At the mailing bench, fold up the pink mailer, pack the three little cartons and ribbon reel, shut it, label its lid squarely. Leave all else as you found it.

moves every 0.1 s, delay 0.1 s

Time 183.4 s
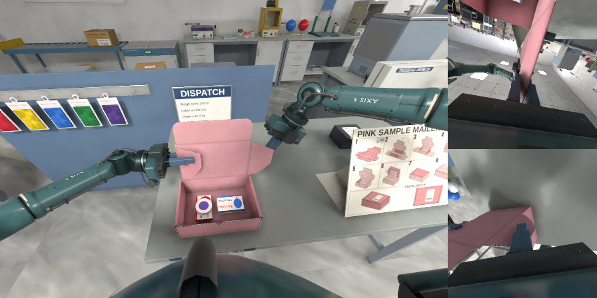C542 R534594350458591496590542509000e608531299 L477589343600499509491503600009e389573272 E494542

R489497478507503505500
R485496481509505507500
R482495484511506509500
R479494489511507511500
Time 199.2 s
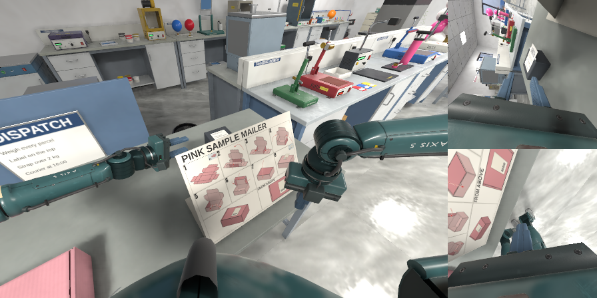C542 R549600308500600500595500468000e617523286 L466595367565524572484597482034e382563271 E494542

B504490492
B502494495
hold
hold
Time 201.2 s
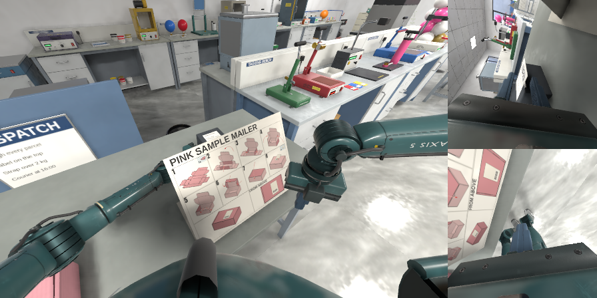C542 R549600308500600500595500468000e618523286 L487615384566514574491599490034e415591279 E494542

L510501511
L510501512
L510501511
L507500507
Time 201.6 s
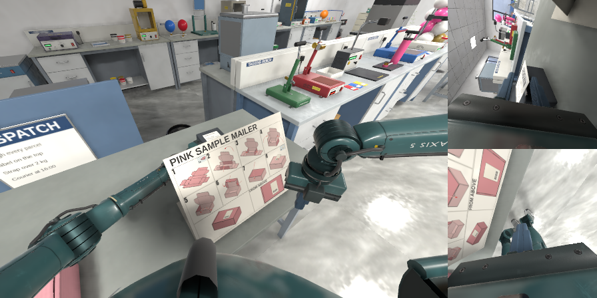C542 R549600308500600500595500468000e618523286 L492616389566514574491599490034e422590283 E494542

hold
hold
L500500499500500500466
hold
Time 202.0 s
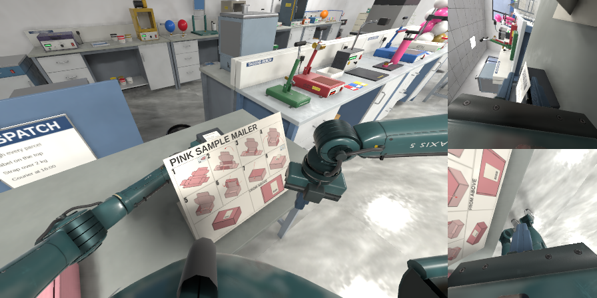C542 R549600308500600500595500468000e618523286 L493615390566514574491599490034e425590284 E494542

L500501500
hold
L500500500
hold
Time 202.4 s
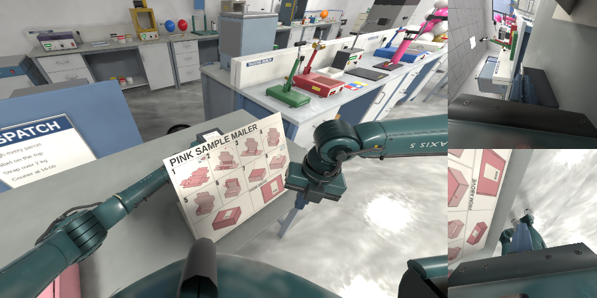C542 R549600308500600500595500468000e618523286 L493616390566514574491599490000e425590284 E494542

hold
hold
hold
hold
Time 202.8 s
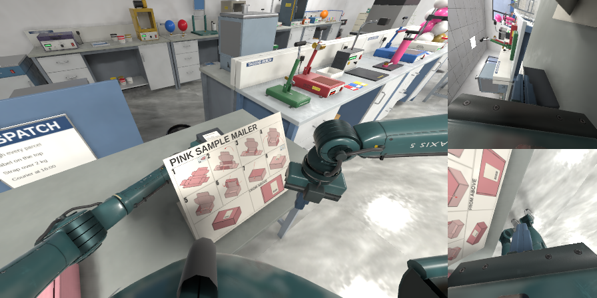C542 R549600308500600500595500468000e618523286 L493616390566514574491599490000e424590284 E494542

L501492499
L501483498
L499477496499500501500
L497476494498500502500
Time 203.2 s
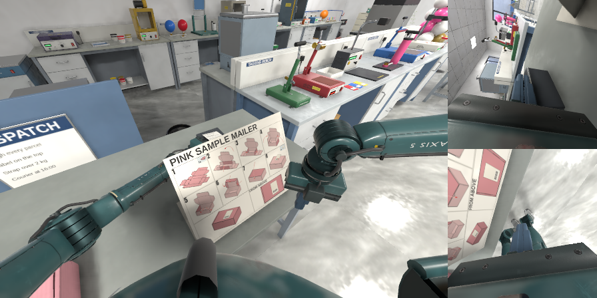C542 R549600308500600500595500468000e618523286 L493612390566514574491599490000e422588285 E494542

L495473493497500503500
L494472492496500503500
L493471491496500503500
L494473491496501503500
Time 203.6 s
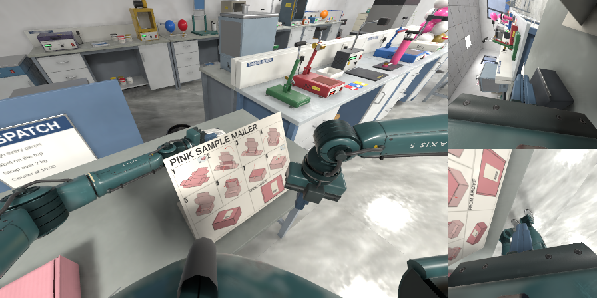C542 R549600308500600500595500468000e618523286 L491601387565519573487598486000e410574289 E494542

L496483494
L498494498499500501500
hold
hold
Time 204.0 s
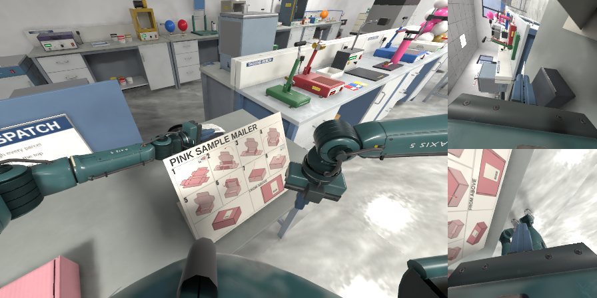C542 R549600308500600500595500468000e618523287 L490593384565524572484597482000e404562291 E494542

hold
hold
L501500500
hold
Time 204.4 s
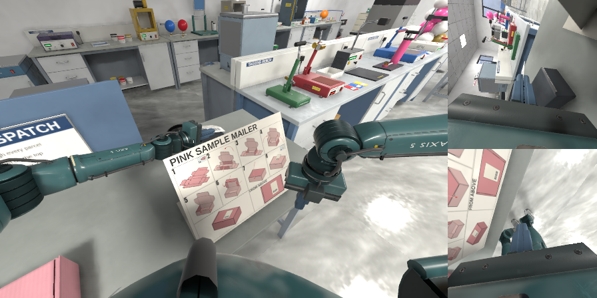C542 R549600308500600500595500468000e618523286 L490593384565524572484597482000e404562292 E494542

L501500500
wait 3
B499501502
B497505507
B493511515
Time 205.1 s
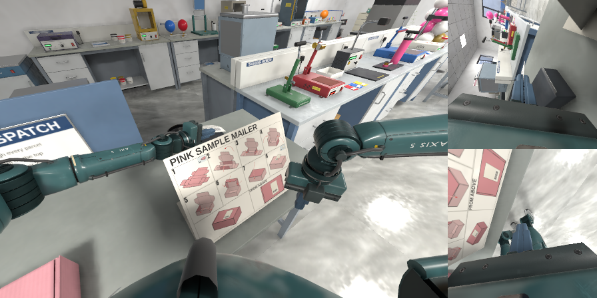C542 R549600308500600500595500468000e618523286 L490593384565524572484597482000e404562292 E494542

B489517524
B486522533
B483526539
B480529544
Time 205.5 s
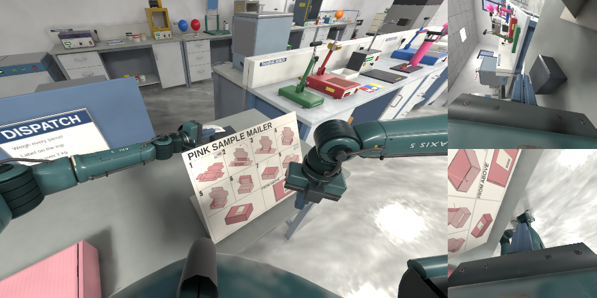C542 R549600308500600500595500468000e618523286 L490593384565524572484597482000e404562292 E494542

B478532547
B477534550
B476535553
B475535553
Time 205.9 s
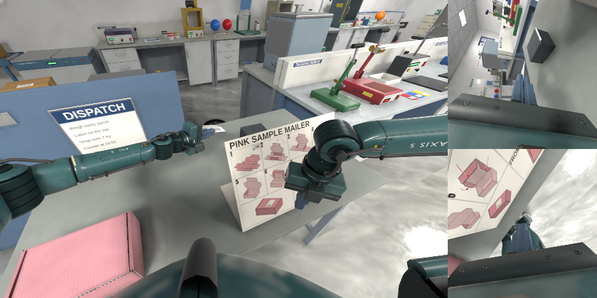C542 R549600308500600500595500468000e618523286 L490593384565524572484597482000e404562292 E494542

B476534551
B478532548
B481529544
B483526539
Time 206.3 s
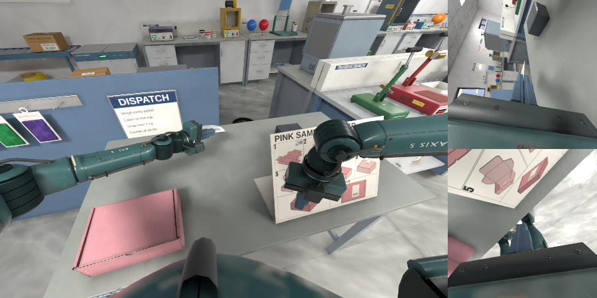C542 R550600308500600500595500468000e618523287 L490593384565524572484597482000e404562292 E494542

B486521532
B489517525
B492511517
B496505508
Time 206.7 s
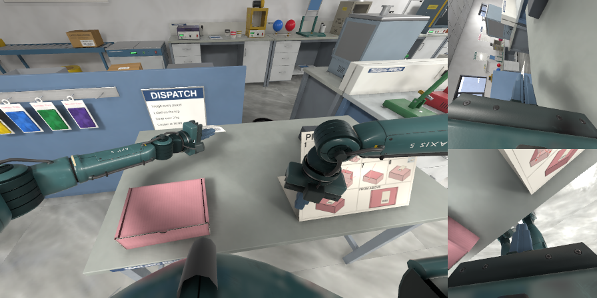C542 R550600308500600500595500468000e618523287 L490593384565524572484597482000e404562292 E494542

hold
hold
hold
hold
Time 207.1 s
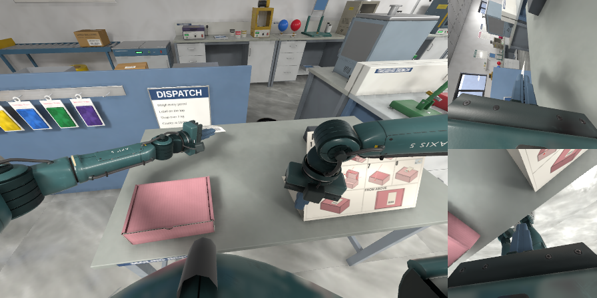C542 R549600308500600500595500468000e618523286 L490593384565524572484597482000e404562292 E494542

hold
hold
R480500508502501504500 L491497482499503498500
R459500516504502508500 L482494463497505496500
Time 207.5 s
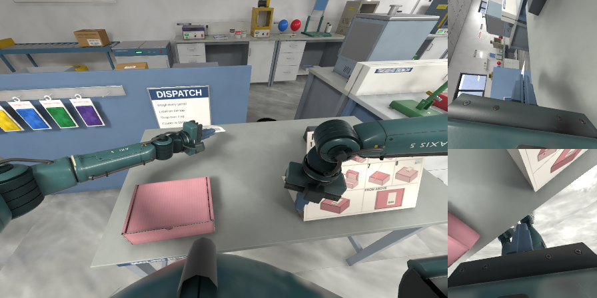C542 R549600309499600500595501468000e618523286 L490593383565524572484597482000e404562292 E494542

R450500519505503509500 L477493455497506495500
R451500518504503510500e473497526 L479494455497507495500
R452500519504503510500e471498525 L480495455497507496500
R451500519505503510500e471500523 L480496455496507496500
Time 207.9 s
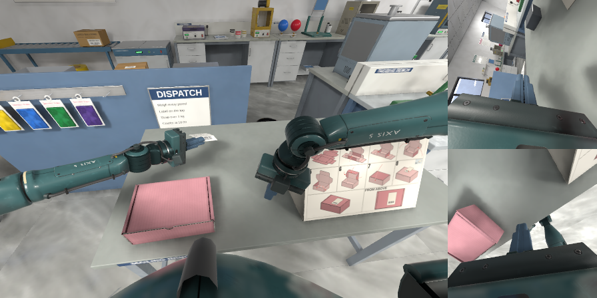C542 R531600315487599506593514465000e607522298 L482591367572522565489597479000e389561280 E494542

R450500519505503510500 L479497455496507496500
R450499520505502511500 L478499454496508495500
R451499520505502511500 L478500454497508495500
R451499519504503510500 L479503454497507496500
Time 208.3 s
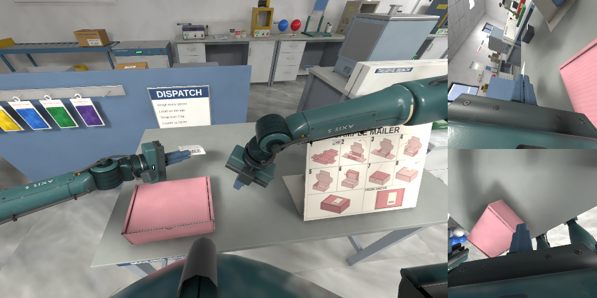C542 R507600325472595514588531463000e594523307 L471589345581521555493596475000e378560265 E494542

R451499519504503510500e470506515 L480506455496507496500
R451499519504503511500e469507513 L480509456496507496500
R451499519505503511500 L479512456496507496500
R455499518504502510500 L480512458497507496500
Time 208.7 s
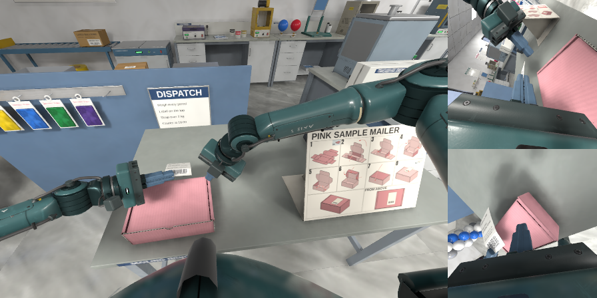C542 R485599332459589520580546462000e581526314 L463592326587519546495595470000e370559247 E494542

R472499512503501506500 L488507475
L496503491499502499500
hold
L501500500
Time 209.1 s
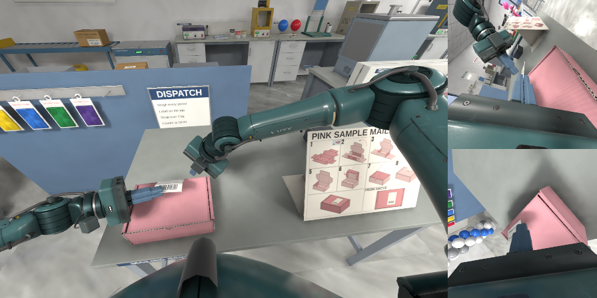C542 R476599336453585523576553462000e573530317 L458595317589517542496595468000e368557238 E494542

R499501500 L500501500
R493503499 L500509499499500500500
R488506499 L501517498497500500500
R485508499 L501517496493499499500
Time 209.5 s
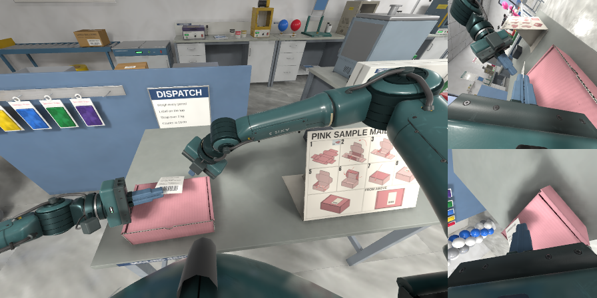C542 R474600336453585524576553462000e572530317 L458598317589518541496594467000e368557238 E494542

R486508498 L501513495489498498500
R486507498 L501510494486498498500
R485507498 L501508494484499498500
R485508498 L500507495484499498500
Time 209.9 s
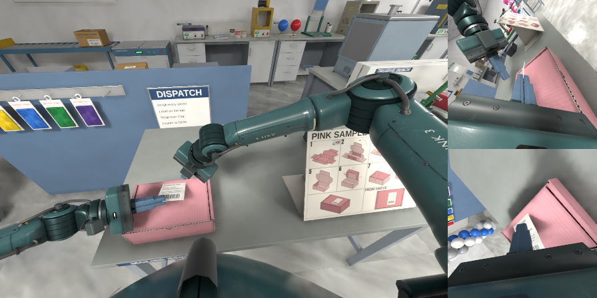C542 R467603335453585524576553462000e566533318 L459603315589522540500587451000e369558239 E494542

R486508498 L501508496484499498500
R486508499 L501509497484498498500
R485508498 L500508498485498498500
R485507498 L500505499490499499500
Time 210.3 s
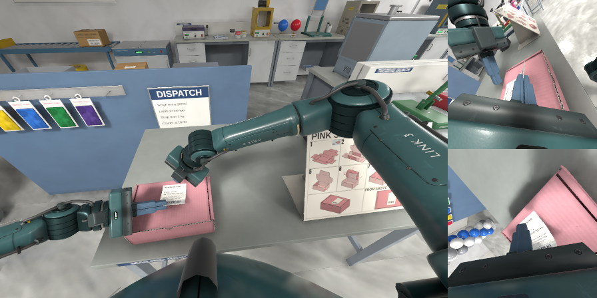C542 R461607335453585524576553462000e559536319 L459607313589528535504573432000e369557241 E494542

R487506498
R492504499
R497502500
hold
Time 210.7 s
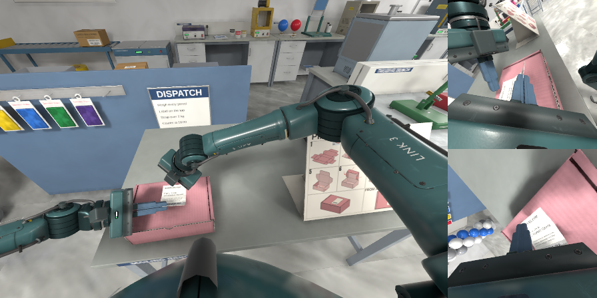C542 R457609334453585524576553462000e554538319 L459607313589530534505569428000e369556242 E494542

hold
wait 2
L499500500
hold
hold
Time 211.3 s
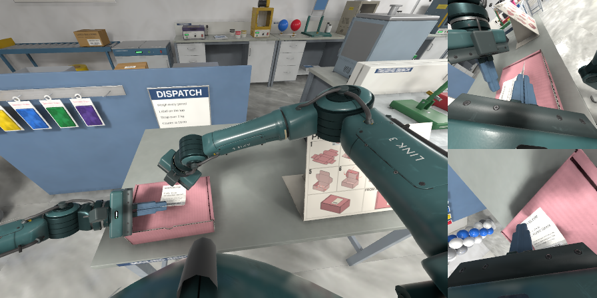C542 R457609334453585524576553462000e554538319 L459607313589530534505569428000e369556242 E494542

hold
R500507499
R500514498e496504500
R500515498e497505500 Le501501500
R500511500
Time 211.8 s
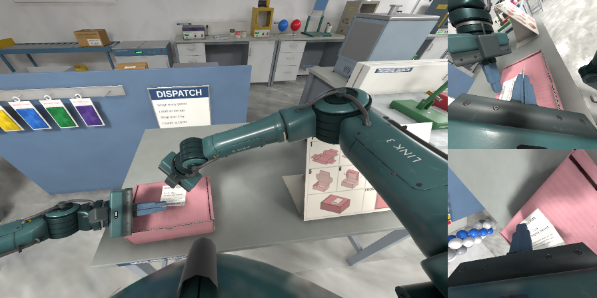C542 R457612333453585524576553462000e553539319 L459607313589530534505569428000e369556242 E494542

R501510500
R501509500
R501508500
hold
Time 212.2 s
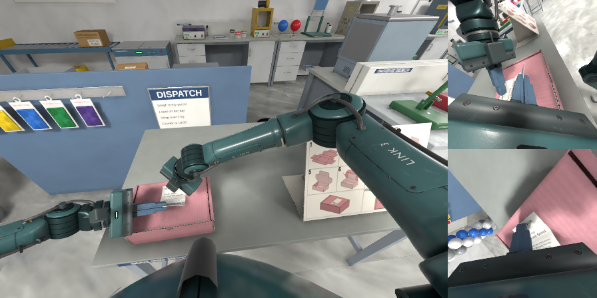C542 R456616334452584524576554463000e553542319 L459608313589530534505569428000e369557242 E494542

R501507500
hold
L500500500500500500514
R501506500
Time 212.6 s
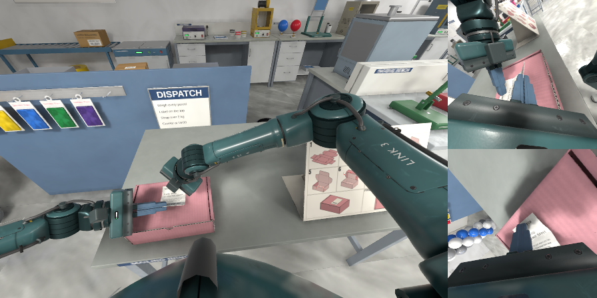C542 R456616334452584524576554463000e553542319 L459608313589529534505569428000e369557242 E494542

R501505500
hold
L500499500
L501493495
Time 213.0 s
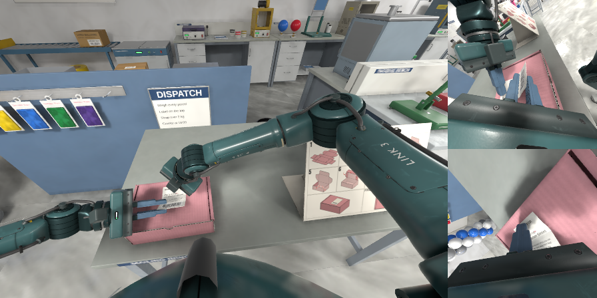C542 R456616333452584524576554463000e553542319 L459608313589529534505569428014e369557242 E494542

L502488489500500500486
L502487486502500501500
L502490485504500503500
L500497484509499508500
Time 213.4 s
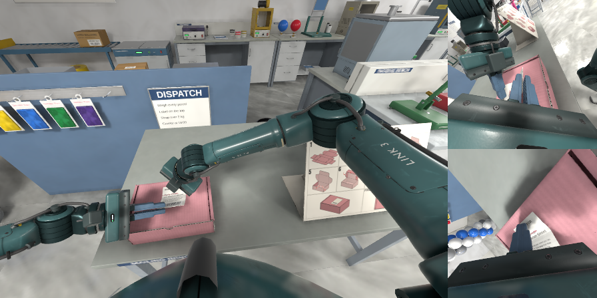C542 R456616334452584524576554463000e553542319 L460604309589530534504570429001e367554239 E494542

L498504483514498513500
L496509482517497517500
L496510483518497517500
L497507488513498512500
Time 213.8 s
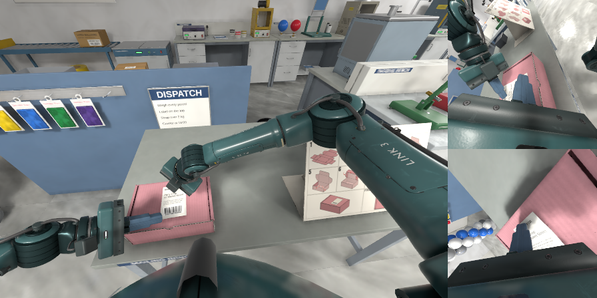C542 R456616334452584524576554463000e553542319 L459605302582538543493582443000e366549231 E494542

L498505493507499507500
L498504496505500505500
L499503496505500504500
L498503496505499505500
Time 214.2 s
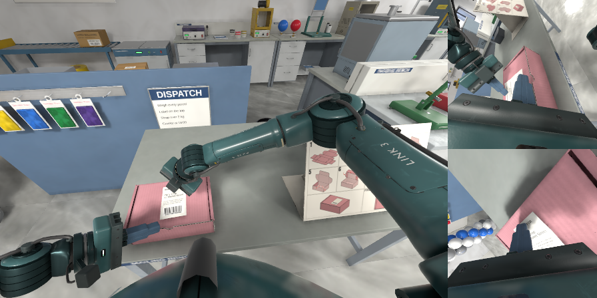C542 R456616333452584524576554463000e553542319 L458607298575542551482587455000e366549227 E494542

L499504495505499505500
L499503495505499504500
L499505495506499505500e502510485
L498511493509499508500e504515481
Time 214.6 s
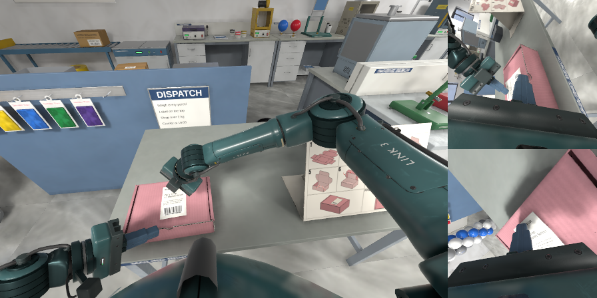C542 R456616333452584524576554463000e553542319 L458608296572543554476589461000e366550224 E494542

L497517494509499508500
L497520499505499505500
L498522503
L499521505
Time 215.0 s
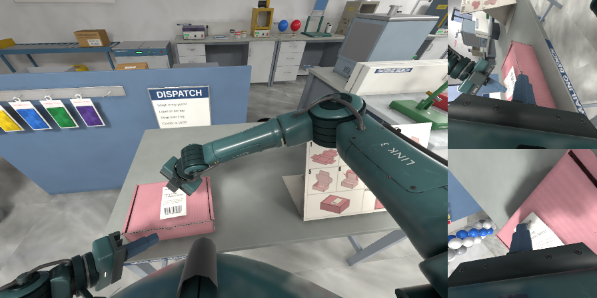C542 R456616334452584524576554463000e553542319 L457614294566544561468590470000e368557217 E494542

L500518505
L499513506
L499508505
L500504503
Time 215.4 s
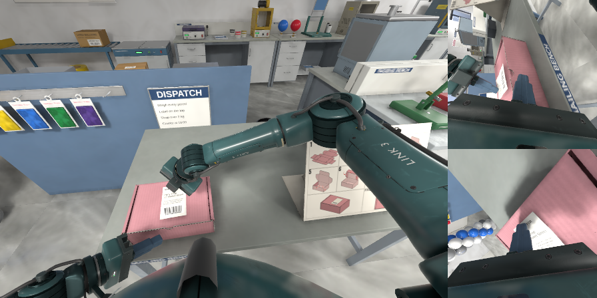C542 R456616333452584524576554463000e553542319 L457621296566544561468590470000e370563218 E494542

hold
hold
R502505492
R503505483
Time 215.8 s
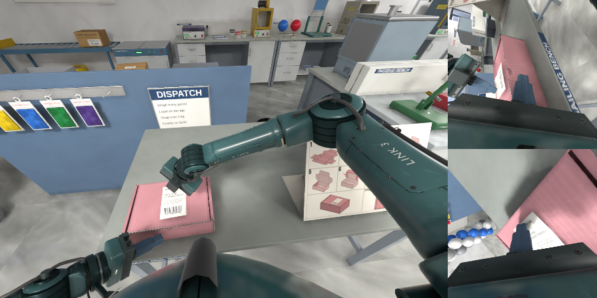C542 R456616333452584524576554463000e553542319 L457623297566544561468590470000e370564219 E494542

R504505478
R504505474
R504505474
R503505474
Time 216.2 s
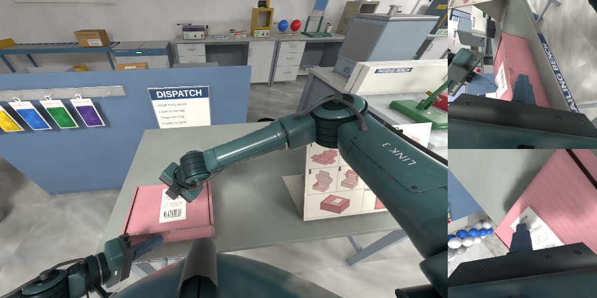C542 R458615327452584525575554463000e554542319 L457623296567544560468590470000e370564219 E494542

R503505475 L499500502
R503504474
R503504475
R503503476
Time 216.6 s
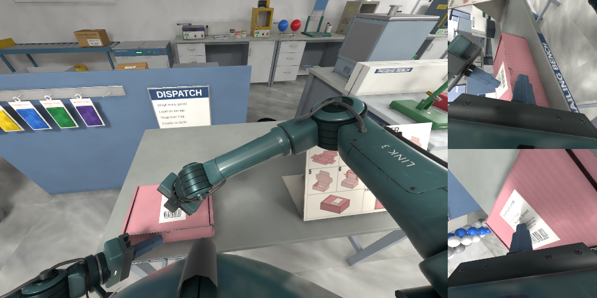C542 R459616319452584526575554463000e554544319 L457623296567544560467590470000e370564219 E494542

R502497484e497496500
R501491492
R500486499
R500486500
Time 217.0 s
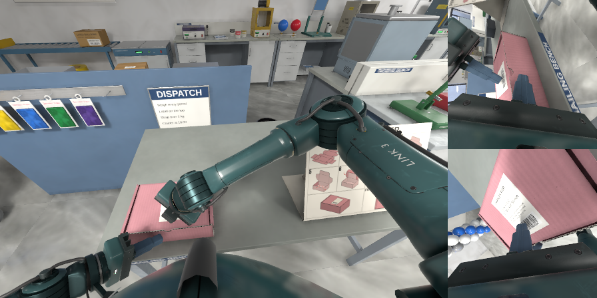C542 R460614312453585524576553462000e554542319 L456622297566544560467590470000e370564219 E494542

R500491501
hold
R501500500
hold
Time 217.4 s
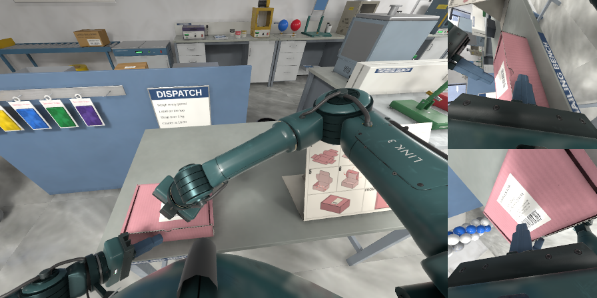C542 R460610312453585524576553462000e554540319 L456622297566544561467590470000e370564219 E494542

R499500504
R496500523
R493501542
R493504548
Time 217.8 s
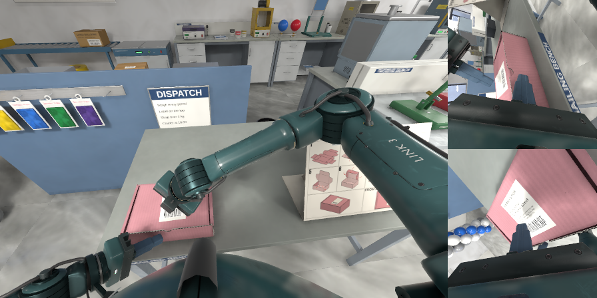C542 R459610318453585524576553462000e554539319 L456623297566544561467590470000e370564219 E494542

R494507540
R496509527
R498511515e494503500
R499512507e496504499
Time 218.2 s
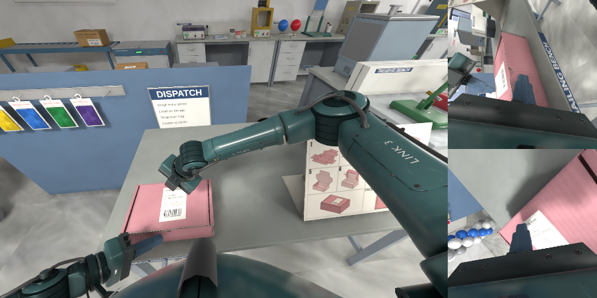C542 R457613333453585523576553462000e553540319 L457622296566544561467590470000e370564219 E494542

R500510502
hold
R501505500
R501499500
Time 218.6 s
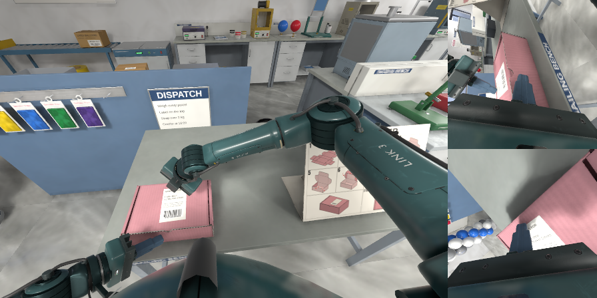C542 R456617334452584524576554463000e552543319 L456624297566544561467590470000e371565219 E494542

R501492500
R500486500
R500484500
R500490500
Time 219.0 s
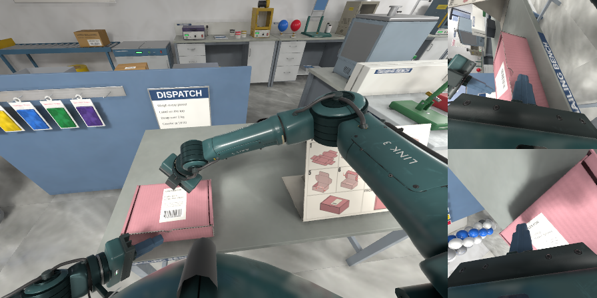C542 R456613334453585524576553462000e553541319 L456624297566544561468590470000e371565218 E494542

hold
hold
R512491500500500500540 L493496495
R524482500500500500540 L486492490
